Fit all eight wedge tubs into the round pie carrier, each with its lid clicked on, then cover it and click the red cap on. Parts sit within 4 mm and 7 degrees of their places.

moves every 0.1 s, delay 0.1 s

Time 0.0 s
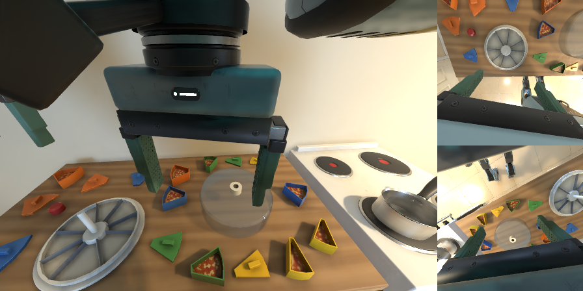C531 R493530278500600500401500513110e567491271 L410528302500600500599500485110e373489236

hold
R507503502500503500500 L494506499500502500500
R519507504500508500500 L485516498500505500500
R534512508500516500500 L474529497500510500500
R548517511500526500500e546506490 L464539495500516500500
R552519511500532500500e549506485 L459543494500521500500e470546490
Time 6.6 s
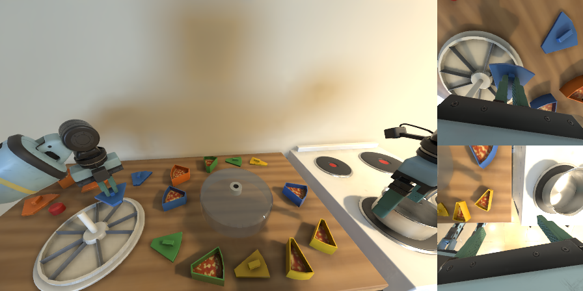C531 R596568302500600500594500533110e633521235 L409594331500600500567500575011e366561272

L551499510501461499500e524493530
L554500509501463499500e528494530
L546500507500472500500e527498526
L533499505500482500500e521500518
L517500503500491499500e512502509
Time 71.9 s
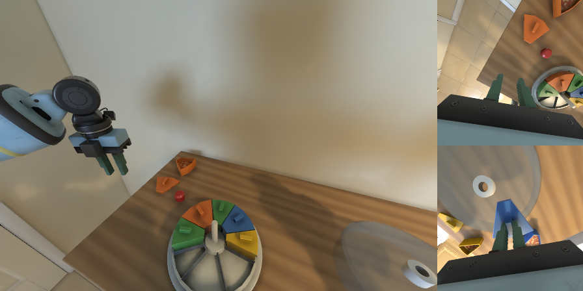C531 R629586271499600501570500571011e641544199 L423568326501600500600499500031e369540278

R547509460500519499500
R544512463500516500500
R534514471499512500500
R522514481499507499500
R511509491500503499500
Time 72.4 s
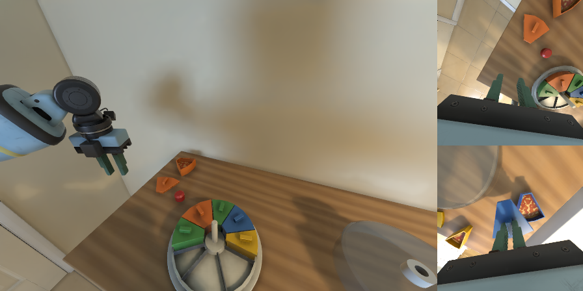C531 R651592253500600501588500547011e636545179 L423568327501600500600499500031e369540278

hold
hold
hold
R507501507
R515504514
R519508519500501500500
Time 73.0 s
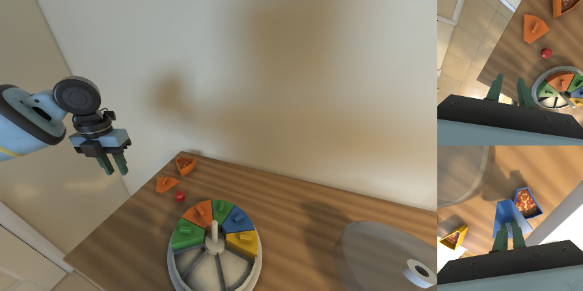C531 R654593253500600501589500546011e636544178 L423568327501600500600499500031e369540278

R519510519
R513513512
R505514505
R501511501
R500508500
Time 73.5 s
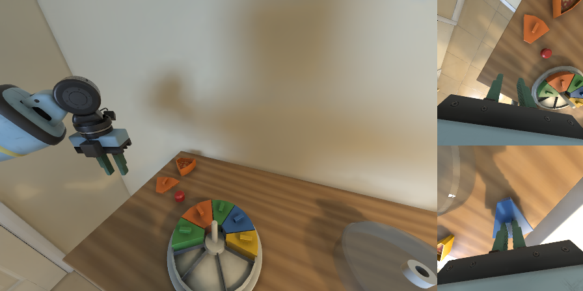C531 R661599260500600501589500545011e639544186 L423568327501600500600499500031e369540278

R500508500
R500508500
R500509500
R500509500
R500513500
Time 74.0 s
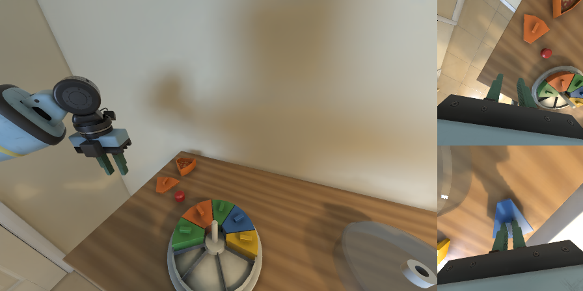C531 R662603260500600501589500545011e639544187 L423568327501600500600499500031e369540278

R500516499
hold
hold
R500516500
hold
R500514500e500505499
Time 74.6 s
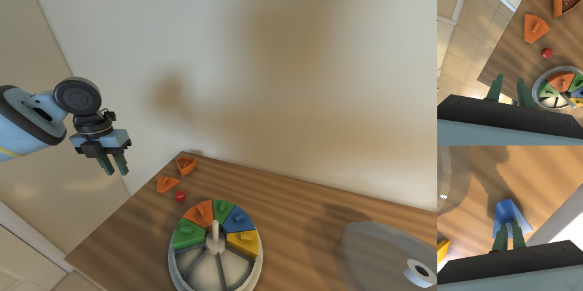C531 R662603260500600501589499545011e640544187 L423569327501600500600499500031e370540279

R500507500
R499496500
R496480501
R490464502
R474457505
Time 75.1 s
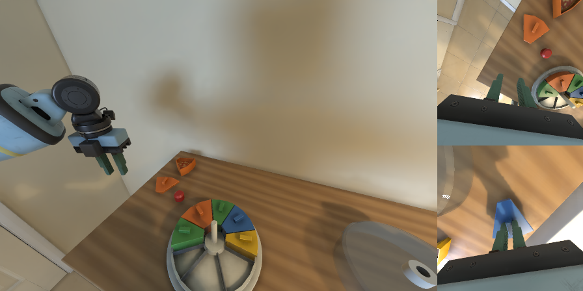C531 R661599260500600501589500545011e638545186 L423568326501600500600499500031e369539278

R460456508
R450462510
R443470511
R439477511
R438481512
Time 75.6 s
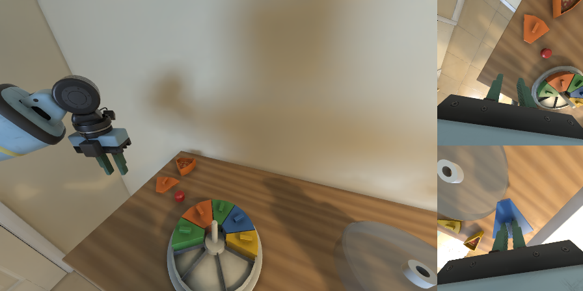C531 R639579264501600501589499545011e640543189 L423568326501600500600499500031e369539278

R437486512
R436489512
R435492512500498501500
R435494511500497501500e501493549
R435496511500497501500e498490552
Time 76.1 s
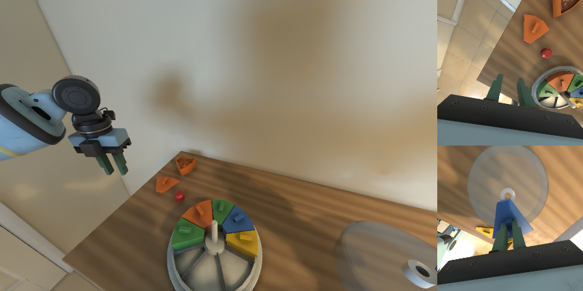C531 R605572269501600501589499546011e642542207 L423568326501600500600499500031e369539278

R434498512500496501500e492488559
R434501512500495501500
R434502512500495501500
R434505511500495501500
R434506511500495501500e464489565
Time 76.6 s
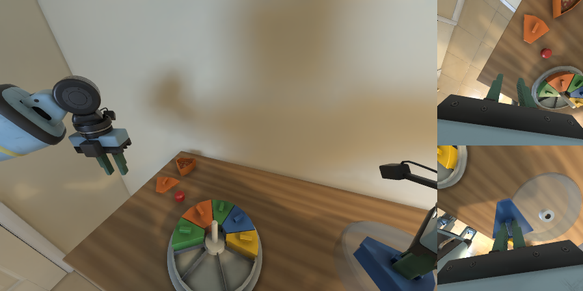C531 R571571275501600501585499553011e635537239 L423568327501600500600499500031e369539278

R435508511500495501500
R435510511500495500500
R436513511500495500500
R436514511500496501500
R437516511500496501500e443501539
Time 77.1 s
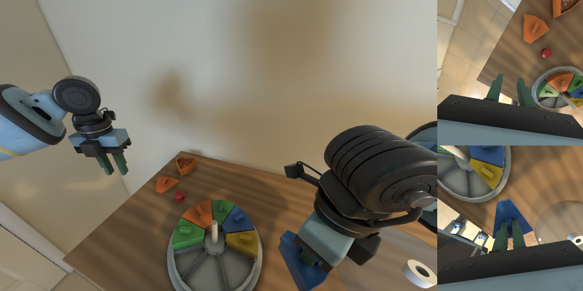C531 R536576280501600501579499561011e611534272 L423568326501600500600499500031e369539278

R440516511e444502532
R452513509501498501500e453504522
R466509506501498501500e467503513
R482505503e483501506
R494502501e494500502
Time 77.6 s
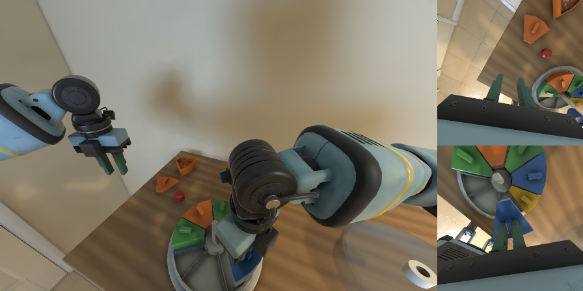C531 R509583285500600501576499565011e585535286 L423568326501600500600499500031e369539278

R499500500500500500500
R500500500
hold
hold
R502510502
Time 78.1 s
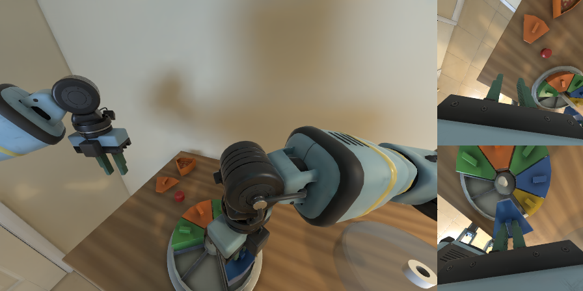C531 R507583285500600501576499565011e583535287 L423568326501600500600499500031e369539278

R503522503
R502529503500499500500
R500529501
R500524500
R500516500
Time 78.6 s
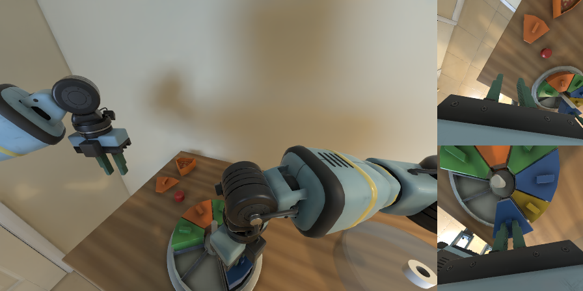C531 R507595286500600501576499565011e584542287 L423568326501600500600499500031e369539278

R500512500
R500511500
hold
R500504500
hold
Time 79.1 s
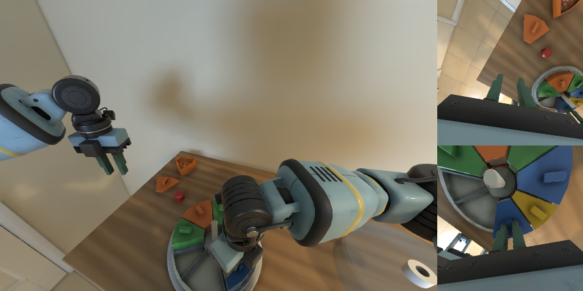C531 R507600286500600500576499565011e584545287 L423568326501600500600499500031e369539278

hold
R501501500
R501499500
hold
R500499500500500500520
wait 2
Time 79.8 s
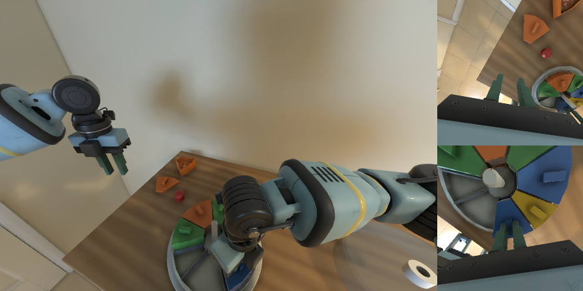C531 R507600286500600501576500565019e584545287 L423568326501600500600499500031e369539278

hold
hold
hold
R502490500
R506481500
R523482499500497500500
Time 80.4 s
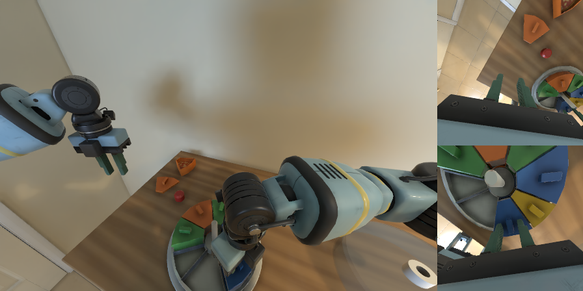C531 R508597286500600501576500565031e584544287 L423568326501600500600499500031e369539278

R541489497500495500500
R556492495500492500500
R563493493500490500500e560495462
R565494489499488500500
R565495487499487500500
